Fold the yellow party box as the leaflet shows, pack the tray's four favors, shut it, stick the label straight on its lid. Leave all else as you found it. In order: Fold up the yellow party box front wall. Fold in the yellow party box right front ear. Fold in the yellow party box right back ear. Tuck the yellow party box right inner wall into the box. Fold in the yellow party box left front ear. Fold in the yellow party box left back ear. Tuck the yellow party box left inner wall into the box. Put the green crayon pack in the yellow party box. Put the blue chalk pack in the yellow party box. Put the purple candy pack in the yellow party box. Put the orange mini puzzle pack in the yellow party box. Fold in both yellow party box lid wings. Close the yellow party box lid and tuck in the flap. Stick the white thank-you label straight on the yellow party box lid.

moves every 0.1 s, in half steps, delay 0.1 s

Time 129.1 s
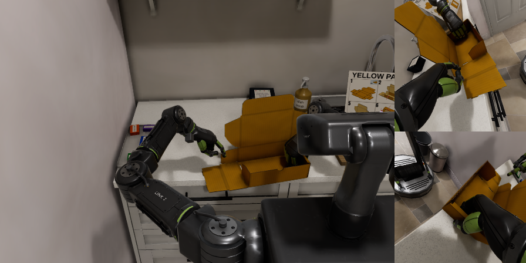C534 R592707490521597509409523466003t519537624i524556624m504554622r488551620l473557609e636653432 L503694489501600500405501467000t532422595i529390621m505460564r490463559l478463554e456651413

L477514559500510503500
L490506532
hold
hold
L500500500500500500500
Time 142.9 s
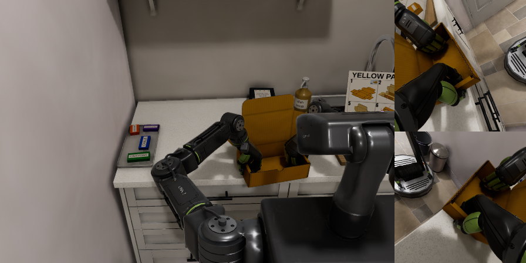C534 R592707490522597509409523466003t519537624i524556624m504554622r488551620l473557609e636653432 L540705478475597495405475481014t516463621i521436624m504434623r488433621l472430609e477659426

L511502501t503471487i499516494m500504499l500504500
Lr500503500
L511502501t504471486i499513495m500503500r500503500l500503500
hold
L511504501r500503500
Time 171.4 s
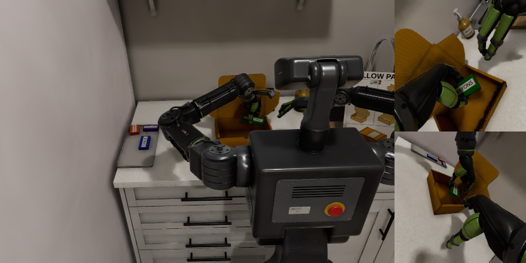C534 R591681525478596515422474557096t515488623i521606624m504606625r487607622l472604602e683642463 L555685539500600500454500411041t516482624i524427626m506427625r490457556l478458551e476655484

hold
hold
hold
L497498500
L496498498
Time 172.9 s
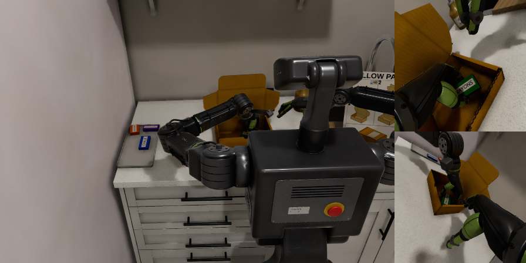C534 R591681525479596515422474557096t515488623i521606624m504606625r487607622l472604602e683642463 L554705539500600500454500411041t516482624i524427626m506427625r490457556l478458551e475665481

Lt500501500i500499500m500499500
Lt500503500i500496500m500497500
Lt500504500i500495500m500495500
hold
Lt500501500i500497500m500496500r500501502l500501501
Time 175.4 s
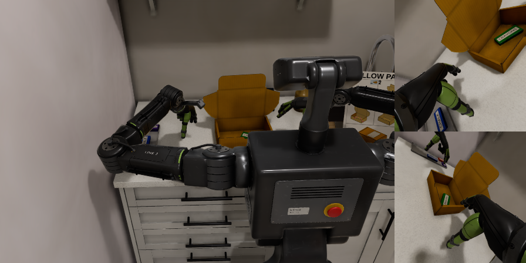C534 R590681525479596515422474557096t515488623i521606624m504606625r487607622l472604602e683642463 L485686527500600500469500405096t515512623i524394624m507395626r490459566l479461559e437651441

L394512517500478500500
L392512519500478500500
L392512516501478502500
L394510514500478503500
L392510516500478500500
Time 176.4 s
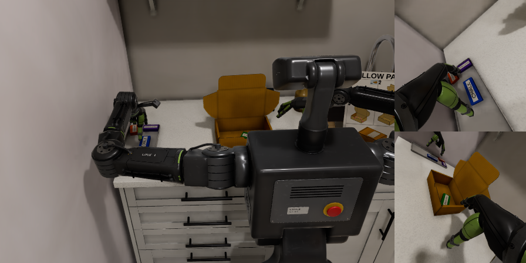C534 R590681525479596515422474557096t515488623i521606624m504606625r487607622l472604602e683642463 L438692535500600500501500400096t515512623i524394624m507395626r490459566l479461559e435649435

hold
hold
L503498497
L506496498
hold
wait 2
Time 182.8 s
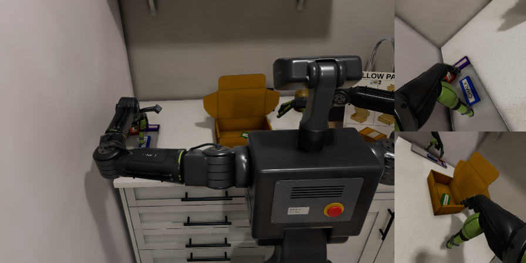C534 R590681525479596515422474557096t515488623i521606624m504606625r487607622l472604602e683642463 L439701536500600500500500400096t515512623i524394624m507394626r490459566l479461559e435651436

L502530499
L503524497
L503514497
hold
hold
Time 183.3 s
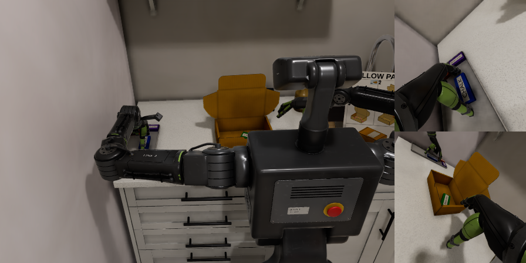C534 R590681525479596515422474557096t515488623i521606624m504606625r487607622l472604602e683642463 L439707536500600500500500400096t515512623i524394624m507394626r490459566l479461559e435653436

Lt500491501i500508501m500505499
Li500509501
Lt500492501i500508501m500505500
Lt500494500i500506500m500506500
Lt500494500i500506500m500506500
Lt500500501i500501500m500505500
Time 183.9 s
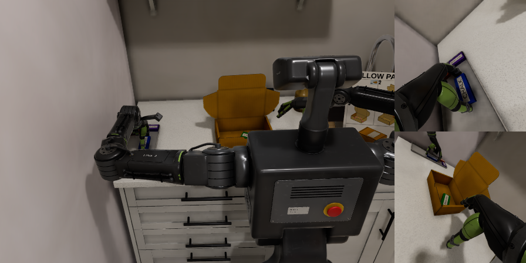C534 R590681525479596515422474557096t515488623i521606624m504606625r487607622l472604602e683642463 L439707536500600500500500400086t515503624i524403625m506400625r490459566l479461559e435653436

Lm500506500
Lt500493501i499504501m500502501
Lt500486501i499506501m500503501r500500498l500500498
Lt501482500i499508500m500504500r500500497
Li500508501m500506500l501500497
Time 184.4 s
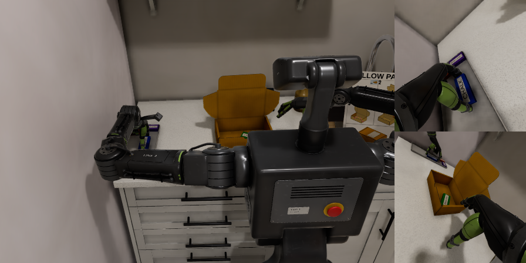C534 R590681525479596515422474557096t515488623i521606624m504606625r487607622l472604602e683642463 L439707536500600500501500400083t515502625i524405625m506404626r490459565l478460559e435653436

Lt501486501i500509501r500500497
Lr500500497l501499498
Lt500486501l501499498
Lr500500497l500500498
L503494497l500500498
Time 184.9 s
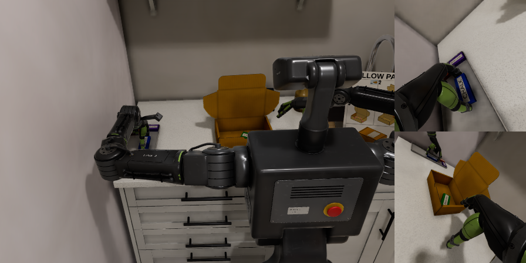C534 R590681525479596515422474557096t515488623i521606624m504606625r487607622l472604602e683642463 L439707536500600500500500400082t515501624i524405625m507404625r490459561l479460555e435653436

L504476499
L509452498500502500500r500499498l500499498
L527432495
L549426492500506500500
L573442487500512500500t501486501r499499498l500499498
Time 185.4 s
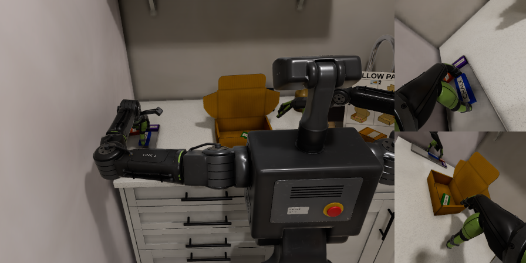C534 R590681525479596515422474557096t515488623i521606624m504606625r487607622l472604602e683642463 L442697536500600500499500400082t515501624i524405625m507404625r491459558l479459552e435650435

L592464482500518500500
L602478478500520500500
L602480478500522500500
L602480478500522500500e504494517
L602480478500522500500
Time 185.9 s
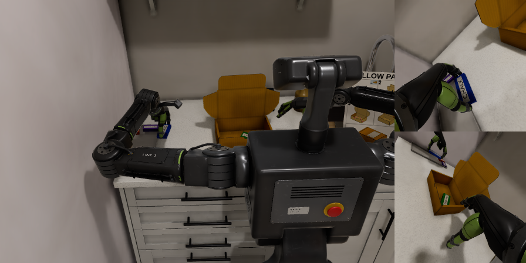C534 R590681525479596515422474557096t515488623i521606624m504606625r487607622l472604602e683642463 L465689531500600500484500401082t515501624i524405625m507404625r490458556l478458551e435650436

L604478480500522500500
L604478480499522498500
L602482487499522498500
L601486492500524500500
L602488505500526500500
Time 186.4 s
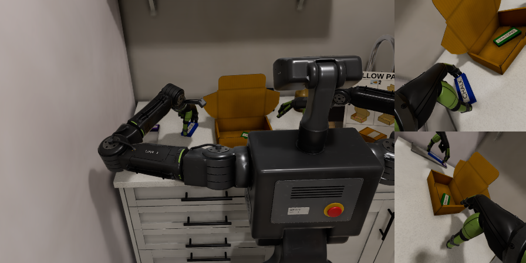C534 R590681525479596515422474557096t515488623i521606624m504606625r487607622l472604602e683642463 L492684526500600500464500407082t515501624i524405625m507404625r490458556l478458551e438651444

L604492517499528498500
L603496522499526498500
L602498521502522499500e551506572
L602500521502518499500
L602502521500514500500
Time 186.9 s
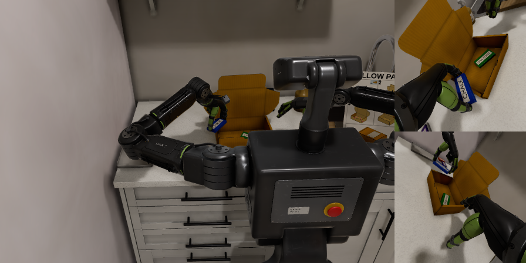C534 R590681525479596515422474557096t515488623i521606624m504606625r487607622l472604602e683642463 L519683530500600500443500418082t515501624i524405625m507404625r490458556l478458551e449654462

L600502522500512500500
L600502522502512499500t502486501m499506500r500499500
L603502522502512499500
L593502520502510499500
L559502510
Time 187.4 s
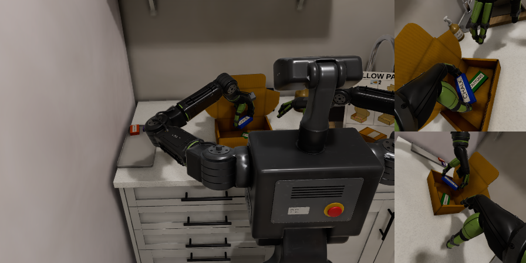C534 R591681525479596515422474557096t515488623i521606624m504606625r487607622l472604602e683642463 L549684537500600499433499426082t516501624i524405625m506404625r490457556l478458551e471656482

L520500502
hold
hold
L497498497500502500500
hold
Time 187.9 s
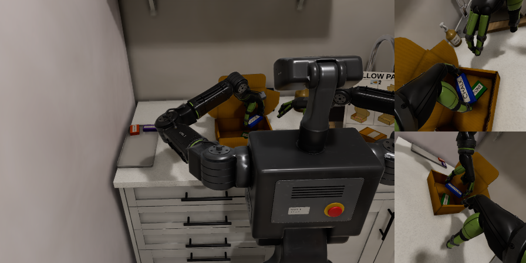C534 R591681525479596515422474557096t515488623i521606624m504606625r487607622l472604602e683642463 L554685538500600500432500427082t516501624i524405625m506404625r490457556l478458551e473656483

L499514498t500485501i499509501m500505500
L499546498e493518492
L497568497
L496570498
L497560497
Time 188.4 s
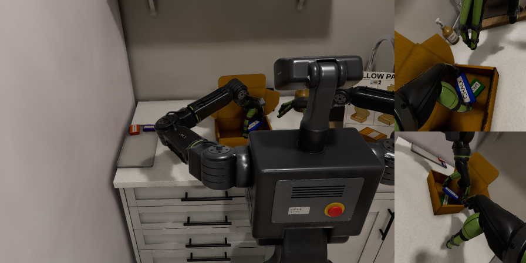C534 R591681525479596515422474557096t515488623i521606624m504606625r487607622l472604602e683642463 L554693538500600500431500427082t515501624i524405625m506404625r490457556l478458551e473659482

L497542497
L499522496t500493501i500504501m500503500
L499506498t501500500i500500501m500501500
Lt500502500i500498500m500498500
Lt500504500i500496500m500495500
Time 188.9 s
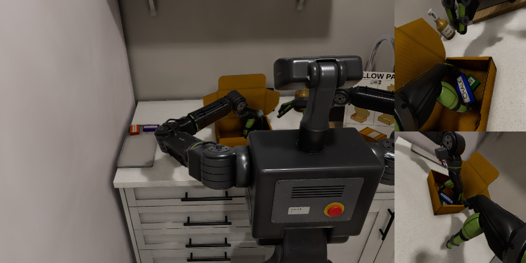C534 R591681525479596515422474557096t515488623i521606624m504606625r487607622l472604602e683642463 L554703538500600500431500427085t516503624i524404626m506404625r490457556l478458551e472664480

Lt500504500i500496499
Li500496500r500500501l500500501
Lt500501500i500498500r500500503l500502504
Lr500501504l501503504
L500482497i500501500r500502507l500501504
L500454497r500501504l500500502
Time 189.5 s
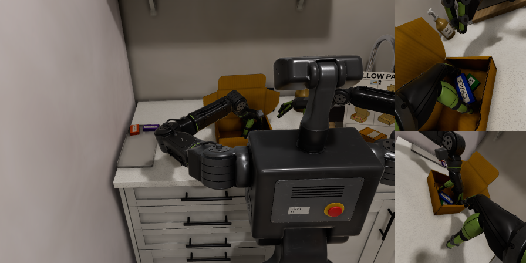C534 R591681525479596515422474557096t515488623i521606624m504606625r487607622l472604602e683642463 L554703538500600500431500427093t516507624i524399625m506399625r490458559l478460554e472665480

L500430497r500499503l500500502
L499426498r500500502
L478434490500498500500t500488500i500512500m500512500r500501503l501501504
L442448476
L412468468500494500500t499489500i500511500m500512500r500501502e431484456
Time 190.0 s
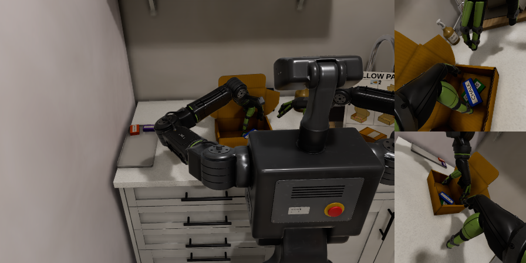C534 R591681525478596515422474557096t515488623i521606624m504606625r487607622l472604602e683642463 L553688537500600500432500427089t516505625i524402626m506401625r490459564l478461557e471658482

L397486472500490500500t499490500i500511500m500512500e423486444
L391494477500486500500t500497500i500502500m500502500
L394498480500484500500t500492500i500503500m500503500r500500498l500499498
L394500480500482500500t500497500i500503500m500503500r500499500l500499500
L397500478498480501500t500497500r500500501l501500500
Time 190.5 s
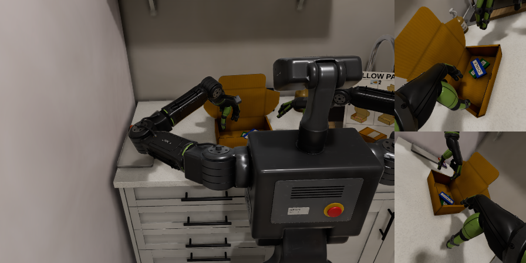C534 R590681525479596515422474557096t515488623i521606624m504606625r487607622l472604602e683642463 L526684531500600500439501420061t515491625i524415626m506415626r490460566l479461559e452655467

L397498475498476501500t500499500i500501500m500502500r500500501l500500501
L397498475498472501500t500493499i500503499m500503499r500500498l500500499
L399498486500472500500t500499500i500501500m500502500r500500499l500501500
L404502508500476500500t500495499i500504499m500504499r500500499l500500499
L407506532500478500500t500503500i500499500m500499500r500500501l500500501
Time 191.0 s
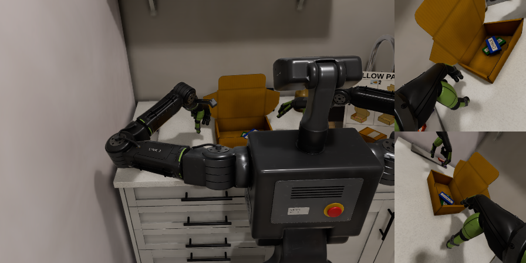C534 R590681525479596515422474557096t515488623i521606624m504606625r487607622l472604602e683642463 L499684526500600500459500409049t515484624i524420625m506420625r490460565l479461559e439652448

L411510550498482501500t500502500
L415510557500482503500e505498512
L416508559501482502500
L416506559503484500500
L416508559501484502500
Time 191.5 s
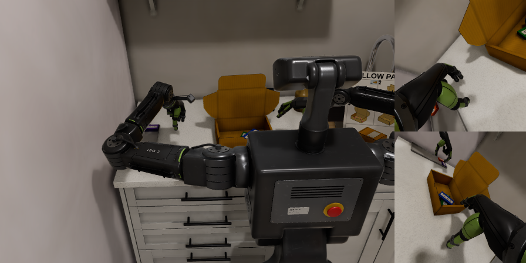C534 R590681525479596515422474557096t515488623i521606624m504606625r487607622l472604602e683642463 L474687540500600499476499403052t515486624i524420625m506420625r490460566l478461560e439652447

L416510559501482502500
L414510560501482502500
L414508560501482502500
L417508560501482502500
L437506546501486502500
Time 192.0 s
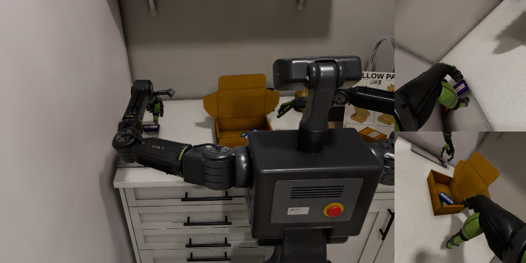C534 R590681525479596515422474557096t515488623i521606624m504606625r487607622l472604602e683642463 L451690556500600499492499400052t515486624i524420625m506420625r490460566l478461560e445653457

L471502522
hold
hold
hold
hold
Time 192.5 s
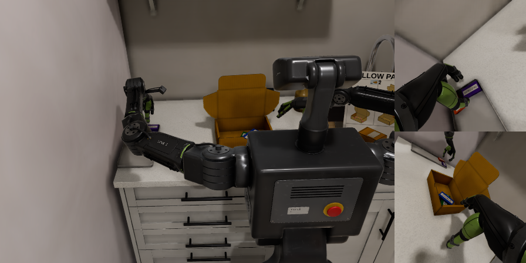C534 R590681525479596515422474557096t515488623i521606624m504606625r487607622l472604602e683642463 L442691563500600500498500400052t515486624i524420625m506420625r490460566l478461560e450653464

L500532500500502500500t500499500
L498562501t500495500i500502500m500502500l501500499
L498562501500502500500t500497500i500504500m500503500l501500500
L500540500t500496500i500502500m500502500
L501520492t500499500i500502500m500502500
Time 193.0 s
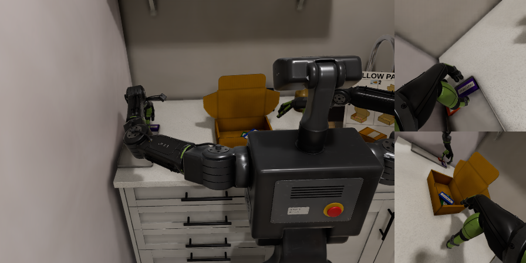C534 R590681525479596515422474557096t515488623i521606624m504606625r487607622l472604602e683642463 L442702563500600499497499400048t515483624i524421625m506421625r490460566l479461559e451657464

L501508483t500496500i500501500e490502488
L501506483t500501500e488496486
L503508485e492502491
L502508490e497504497
hold
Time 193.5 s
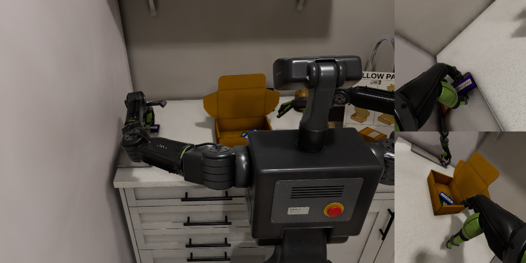C534 R590681525479596515422474557096t515488623i521606624m504606625r487607622l472604602e683642463 L442706561500600500496500400044t515482624i524423625m506423625r490460566l479461560e449658461

hold
Lt500495500i500504500m500504500
hold
Li500505500m500504500
Lt500496500i500504500m500504500
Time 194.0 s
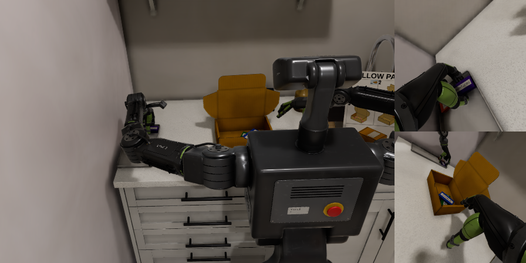C534 R590681525479596515422474557096t515488623i521606624m504606625r487607622l472604602e683642463 L442707560500600500496500400039t515480624i524426625m506426625r490460566l479461560e448658461

Lt500496500i500504500m500504500
Lt500496500i500504500m500504500
Lt500499500i500499500m501500500
Lt500495499i500501500m500501500l500500499
Lt501491498i499503499m500503499r500500497l500500497
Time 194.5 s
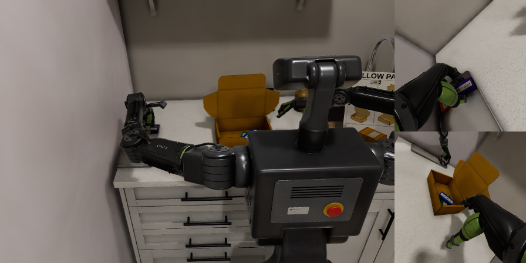C534 R590681525479596515422474557096t515488623i521606624m504606625r487607622l472604602e683642463 L442707560500600500496500400034t515478625i524429625m506429625r490460566l479461560e448658461

Lt501489497i499506499m500505498
Lt501490498m500506498r500500497
Lt501490498i500507499m500507498r500500497l501499498
Ll501499498
Lm500506499r500500497l501499498
Lt500489498i499505499r500500497l500500498
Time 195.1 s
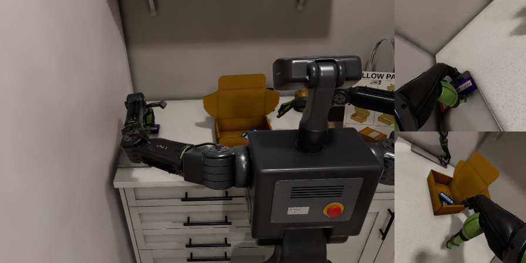C534 R590681525479596515422474557096t515488623i521606624m504606625r487607622l472604602e683642463 L442707560500600500496500400031t515476624i524431625m507430625r490460561l479460555e448658461

L502492499
L506472498m499505498r500499497l500500498
L513448497
L529430488500502500500
L550428478500506500500t501489498r499499499l500499499
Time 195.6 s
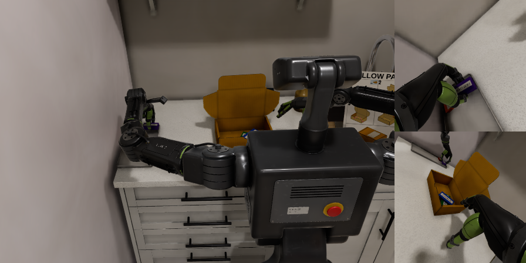C534 R590681525479596515422474557096t515488623i521606624m504606625r487607622l472604602e683642463 L443700560500600500496500400031t515476624i523431625m506430625r491459557l479460552e448656461

L573444459500512500500
L585466443500516500500
L590478436500518500500r500499499l500499499
L592482435500518500500
L592482435499518498500
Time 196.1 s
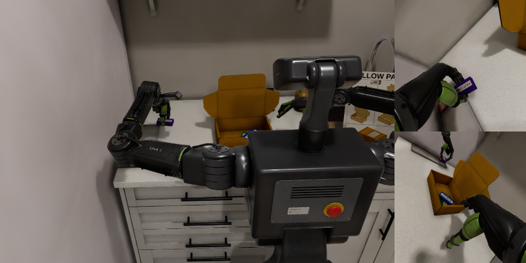C534 R590681525479596515422474557096t515488623i521606624m504606625r487607622l472604602e683642463 L466689546499600501482500402031t515476624i523431625m506430625r490458556l478458551e440653449

L594482435499520498500
L594480435499520498500e491488484
L593480436499518498500
L594482443499518498500
L597484454500518500500
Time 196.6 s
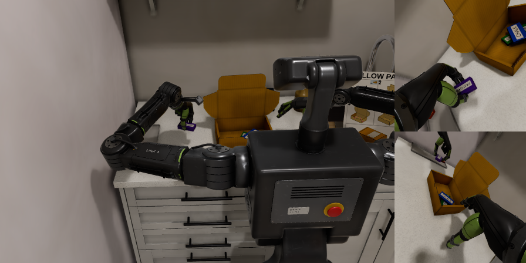C534 R590681525479596515422474557096t515488623i521606624m504606625r487607622l472604602e683642463 L488684530500600500467500405031t515476624i523431625m506430625r490458556l478458551e438651445

L602488484500516500500
L607492511499514498500
L610498527499514498500
L608500531500514500500e556506581
L605504534500514500500e566506580
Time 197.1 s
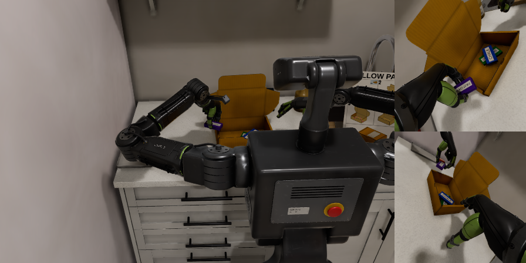C534 R590681525479596515422474557096t515488623i521606624m504606625r487607622l472604602e683642463 L516683530500600500454500411031t515476624i523431625m506430625r490458556l478458551e446654458

L595506537500512500500e565510570
L559506523
L522502507502502499500
hold
hold
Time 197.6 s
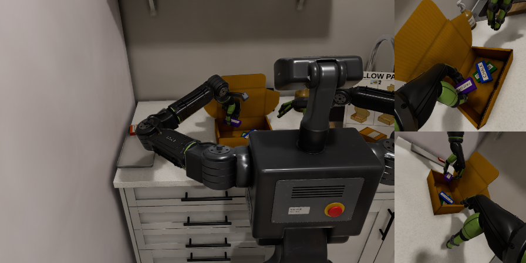C534 R591681525479596515422474557096t515488623i521606624m504606625r487607622l472604602e683642463 L532684536500600500448500415031t515476624i523430625m506430625r490458556l478458551e458655472

hold
L499498498
L497498500
L496498498
hold
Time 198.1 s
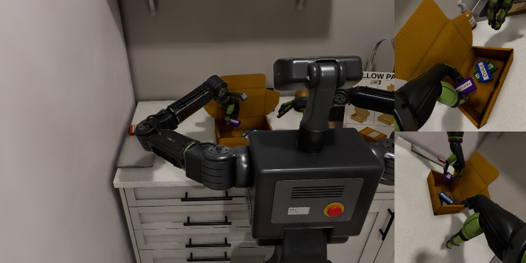C534 R591681525479596515422474557096t515488623i521606624m504606625r487607622l472604602e683642463 L531684536500600500448500414031t515476624i523430625m506430625r490458556l478458551e458655472

hold
hold
L499536498
L499572498
L499588498
L500580500
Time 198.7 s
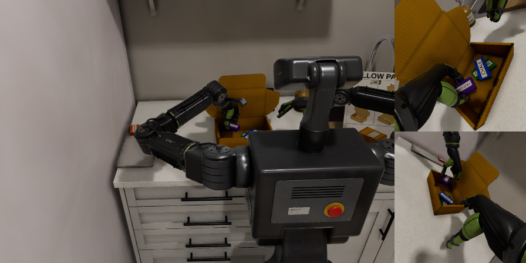C534 R591681525479596515422474557096t515488623i521606624m504606625r487607622l472604602e683642463 L531692536500600500448500414031t515476624i523430625m506430625r490458556l478458551e458659471

L500564497
L500538497t500492498i500504499m500504499
L500516497t500497500i500501500m500501500
Lt500501500i500499500m500499500
Lt500503500i500497500m500497500
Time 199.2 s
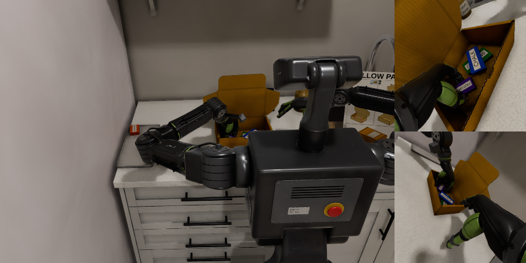C534 R591681525479596515422474557096t515488623i521606624m504606625r487607622l472604602e683642463 L531707536500600500448500414032t515477624i524430625m506430625r490458556l478458551e458665469

Lt500504500i500495500m500495500
hold
Lt500503500m500498500r500501502l500501502
Lr500501504
L499492498t500501500r500503505l501502506
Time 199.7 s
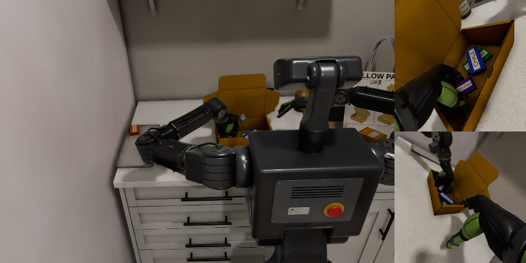C534 R591681525479596515422474557096t515488623i521606624m504606625r487607622l472604602e683642463 L531707536500600500448500414041t515481625i524425625m506425625r490458556l478458551e458665469

L499462498r500501506l500501503
L500430497l501502504
L502414499r500499503l501501503e503458516
L496414495t500505500i500494500m500494500r500500502l501501503
L460430481500496500500t500517500i500482500m500482500r500500502
